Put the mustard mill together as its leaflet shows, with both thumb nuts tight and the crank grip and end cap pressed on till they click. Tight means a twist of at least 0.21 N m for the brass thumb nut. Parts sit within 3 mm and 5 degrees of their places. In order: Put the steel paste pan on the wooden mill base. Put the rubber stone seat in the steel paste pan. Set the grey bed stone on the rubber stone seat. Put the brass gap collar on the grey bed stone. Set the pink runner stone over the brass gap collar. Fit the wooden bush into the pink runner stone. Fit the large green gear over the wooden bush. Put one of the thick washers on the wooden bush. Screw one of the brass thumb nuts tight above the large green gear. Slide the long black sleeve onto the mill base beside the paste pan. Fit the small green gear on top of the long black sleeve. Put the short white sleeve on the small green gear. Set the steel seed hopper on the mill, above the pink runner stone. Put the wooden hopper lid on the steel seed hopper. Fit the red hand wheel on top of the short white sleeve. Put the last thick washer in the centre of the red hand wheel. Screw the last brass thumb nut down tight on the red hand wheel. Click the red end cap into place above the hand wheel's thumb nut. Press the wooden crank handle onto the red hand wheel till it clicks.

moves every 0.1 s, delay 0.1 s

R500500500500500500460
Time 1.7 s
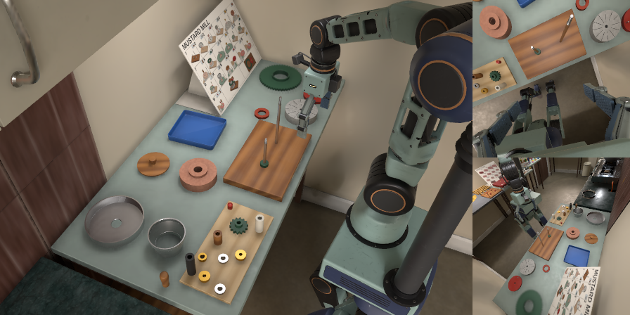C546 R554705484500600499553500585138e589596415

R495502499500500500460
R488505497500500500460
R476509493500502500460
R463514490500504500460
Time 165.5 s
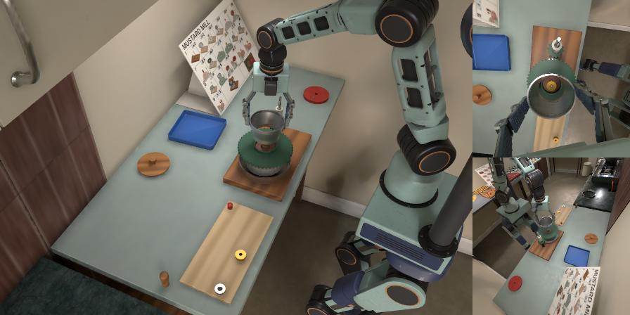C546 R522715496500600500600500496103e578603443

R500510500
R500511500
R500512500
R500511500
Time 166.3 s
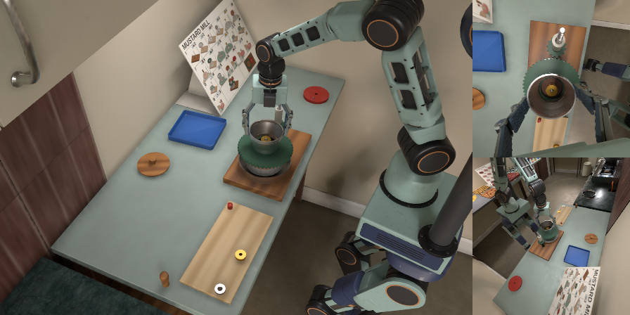C546 R522725496500600500600500496103e573605443

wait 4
R500500500
hold
hold
R501501500
hold
R500502501
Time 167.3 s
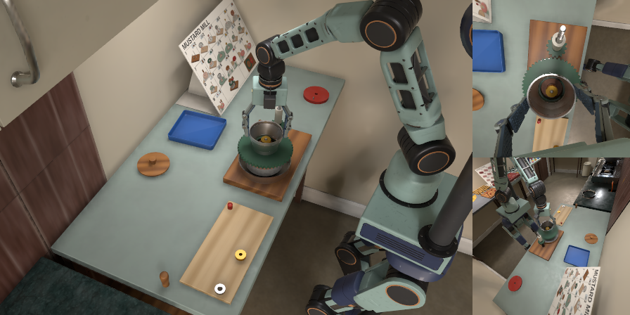C546 R523725496500600500600500496103e573605444

R500503501500500500513
hold
hold
hold
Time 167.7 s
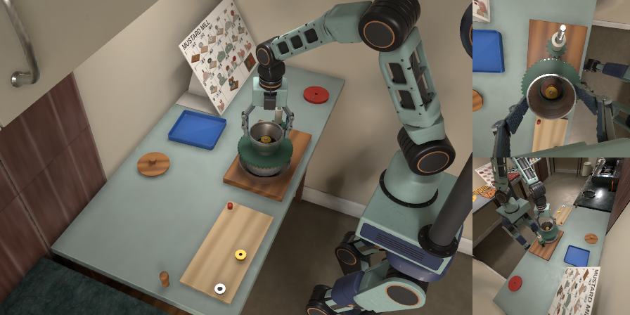C546 R523726496500600500600500496116e572606444

hold
hold
R500492500
R499482500500500500460
R495473500500500500460
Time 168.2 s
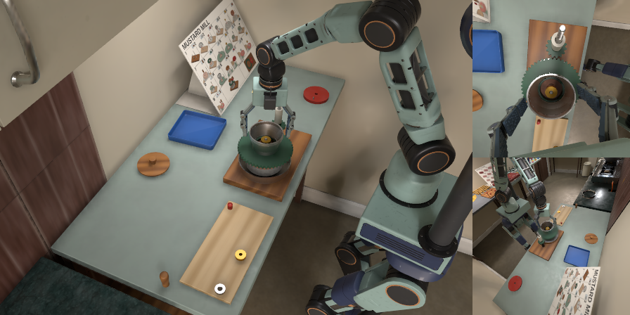C546 R522724496500600500600500496116e574604443

R488469500500499500460
R472476501502495501460
R458485503504491502460
R448496503505488503466
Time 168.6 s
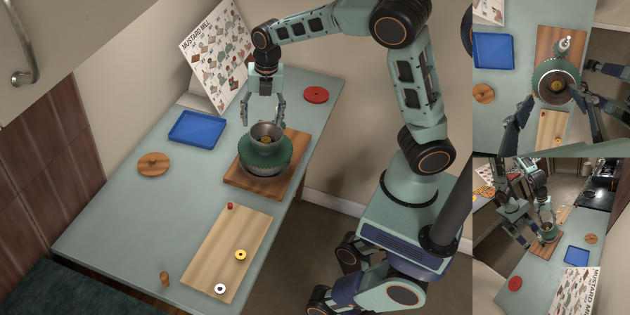C546 R514713496498600502600502502071e573605442

R446504503505487503500
R446509503506487503500
R446512503506488504500
R447515503506488504500e469524499
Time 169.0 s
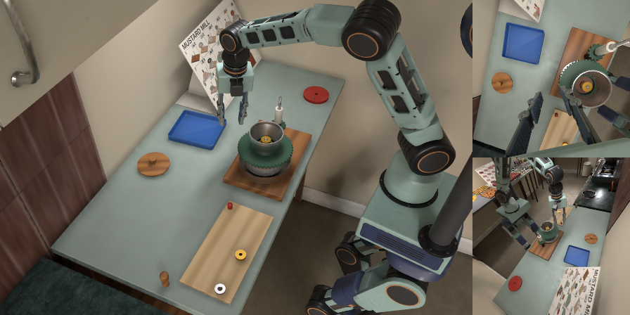C546 R490714498494599509598504521044e559614443

R448517503507488503500
R447519502507487503500
R448521503506488503500
R450523504506488503500
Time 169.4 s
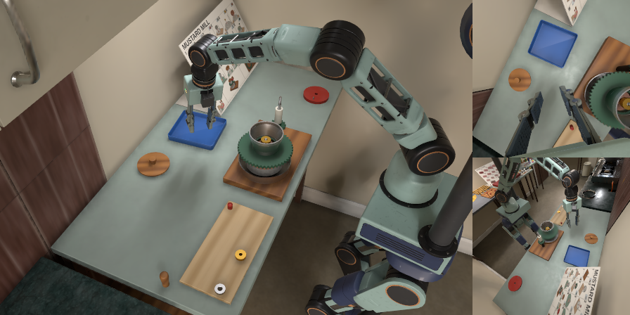C546 R467722499488598517592505539044e545627444

R450525504507488503500
R451527503507489503500
R453529503507490502500
R457534503506491502500
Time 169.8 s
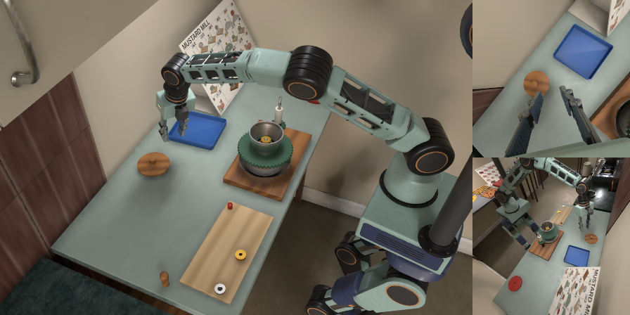C546 R446733500483596523584502554044e533645447

R462535503505492502500
R475530503503495502500
R488521501
R495512500
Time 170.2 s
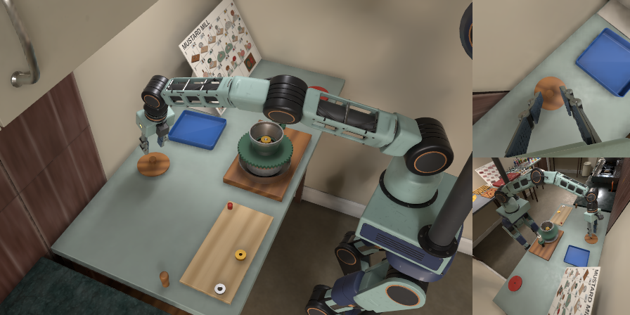C546 R433746501480594527579499561044e527662451

hold
R499501501
hold
hold
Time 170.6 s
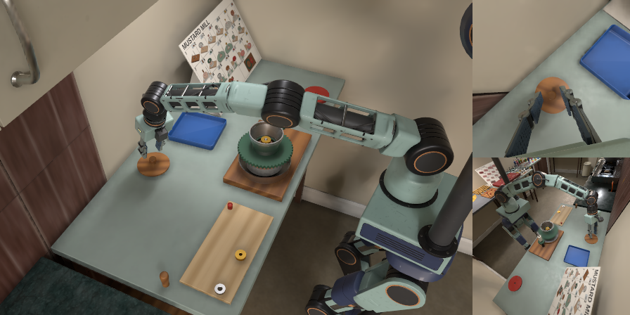C546 R432748501479594527579500562044e526663451

hold
R500500500
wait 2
R500505499
R500511499
R499518499
R499521500
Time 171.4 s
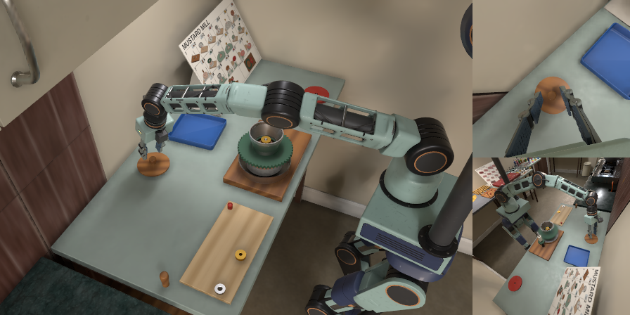C546 R432752500479594527579500562044e526665451

R500518500
R500512500
R501507500
hold
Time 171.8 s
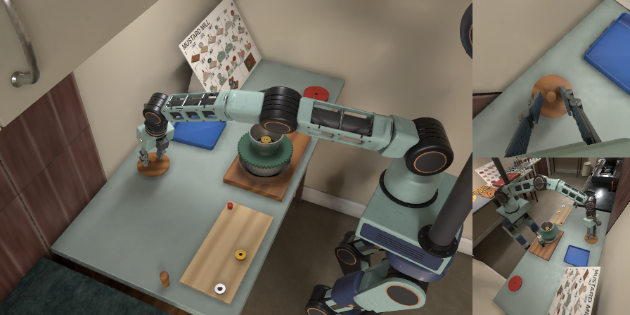C546 R432758500479594527579500562044e525668451

R500500500
hold
R499500500500500500460
R500500500500500500460
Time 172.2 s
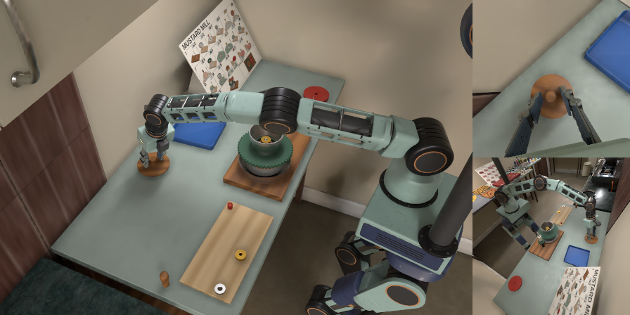C546 R432759500479594527579500562044e525668451

R500500501500500500460
R500500500500500500463
hold
hold
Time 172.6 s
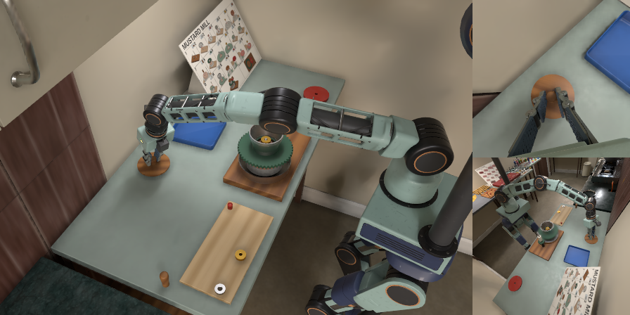C546 R432759500479594527579500562023e525668451

hold
hold
R501492500
R503483500
R512470500500502500500
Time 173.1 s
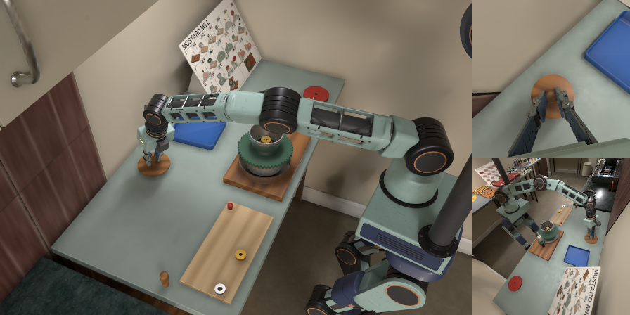C546 R432758500479594527579500562023e525667451

R522462499499505499500
R530459498499509499500
R536461498498512498500e517458481
R539464498498513498500
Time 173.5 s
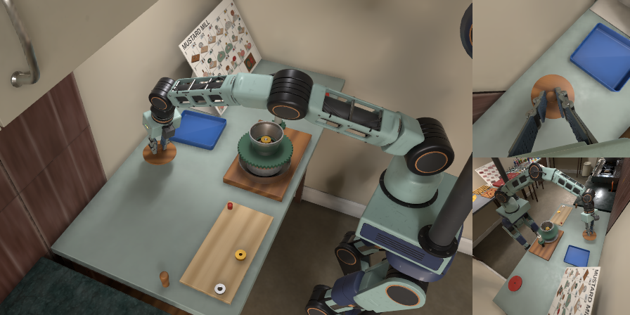C546 R442741500481594528584501554023e532646444

R541465499498515498500
R542467499499516498500
R544468499499516498500
R545470498499516498500
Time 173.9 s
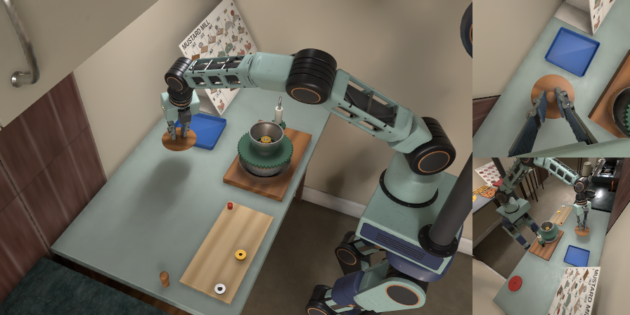C546 R460726500488595529594501534023e542630437

R546473499499516498500
R547475499500517498500
R548477498500518499500
R550479498501518499500
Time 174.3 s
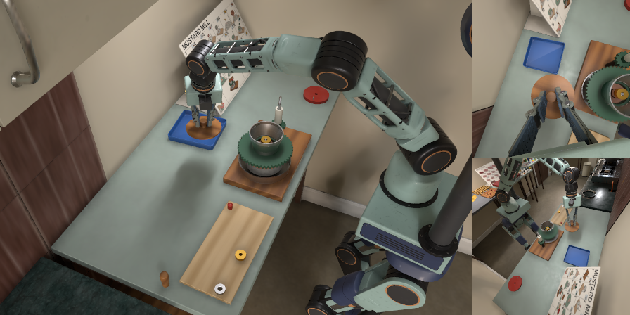C546 R480714499496595530599501510023e554618431

R552482499501518498500
R552487499501519498500
R552493499502519498500e522488487
R551501499502519498500e520491486
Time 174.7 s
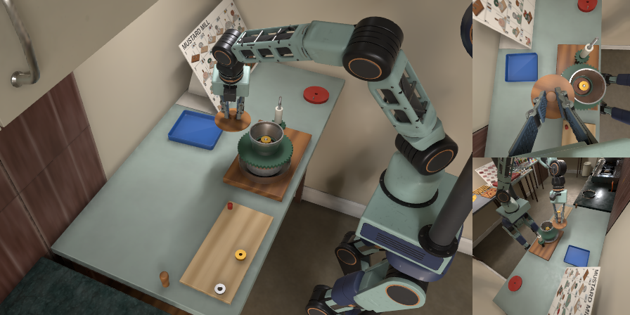C546 R503708498505595531599501483023e566610426

R547507498502517499500
R534509499502511499500
R521508500501506499500
R510505500
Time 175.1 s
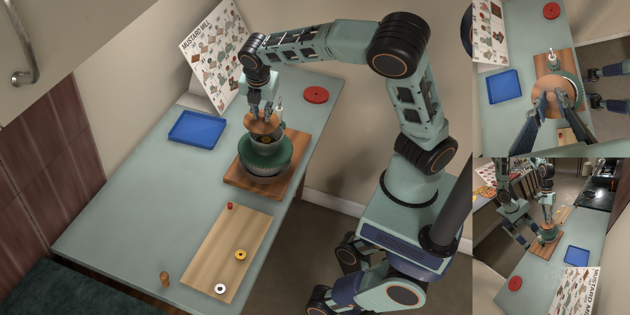C546 R519710498511594532594501465023e572607424

R504502500
hold
hold
R500500500
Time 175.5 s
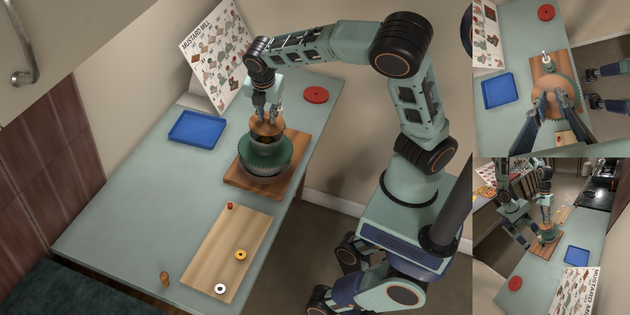C546 R522711498513594532593500462023e572607423

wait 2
R500504496
R500508492
R500510493
R500510497
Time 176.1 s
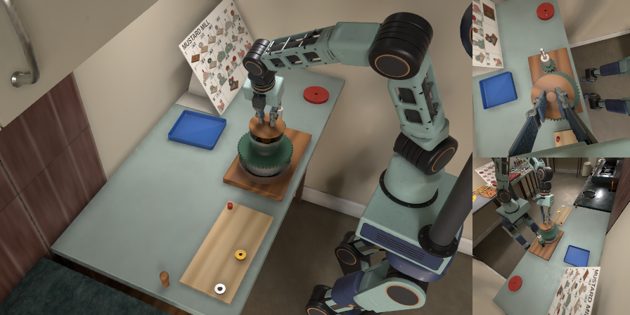C546 R522714496513594532593500462023e572608422

R500510500
R500509501
R500506500
hold
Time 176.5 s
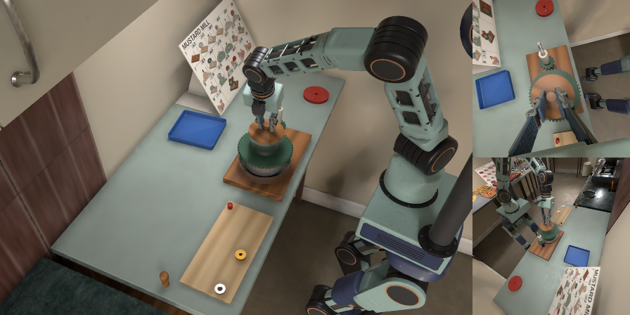C546 R522718496513594532593500462023e570609422

hold
R500502499500500500514
hold
R500501500
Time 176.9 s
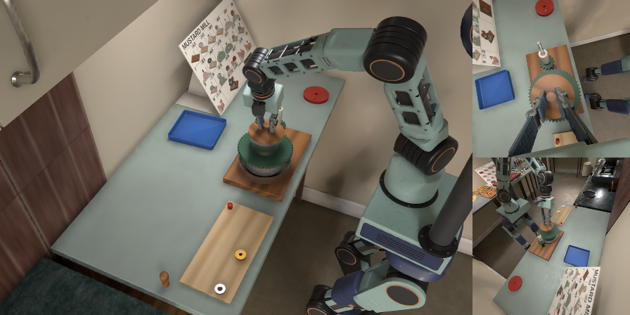C546 R522718495513594532593500462030e570609422

hold
hold
hold
R500492500
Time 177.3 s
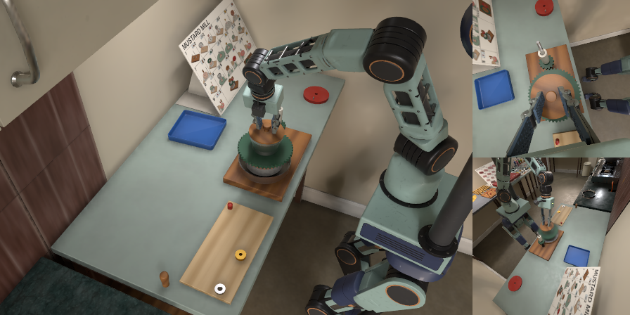C546 R522718495513594532593500462037e570609422

R501481501500500500540
R504468506500500500540
R507460513500500500540
R513462523499500500540
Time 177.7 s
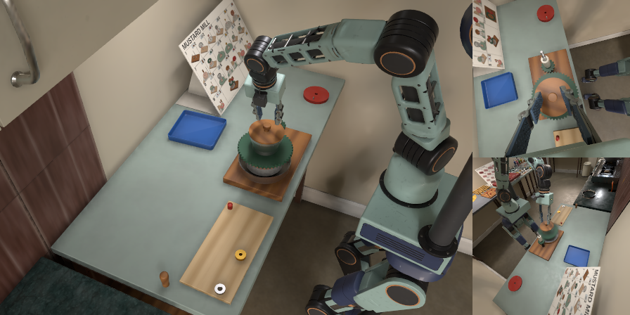C546 R524705498512594532593501463058e577604424

R519471533497500501540
R523483542496500501540
R526494546496500501532
R526504546496500501500
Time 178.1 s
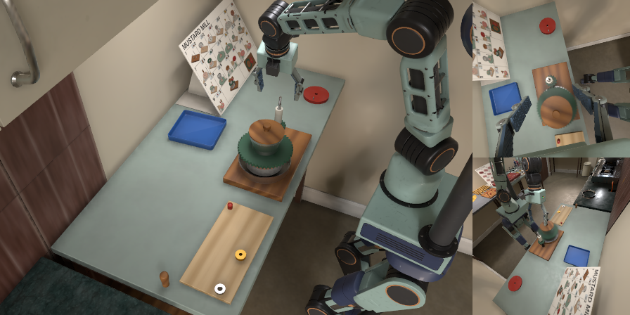C546 R533697515511596526593500463114e581602435

R526509545496500502500
R525514545496500502500
R525517545496500502500
R524519544496500502500
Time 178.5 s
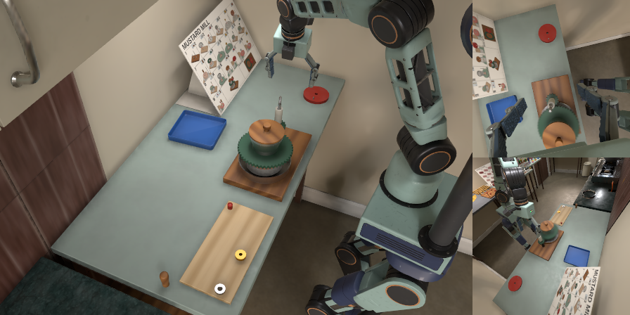C546 R544703535508598519593500463118e574605447

R524521544497500502500
R524523542497500502500
R524525542497500502500
R524526542497500502500e489521542
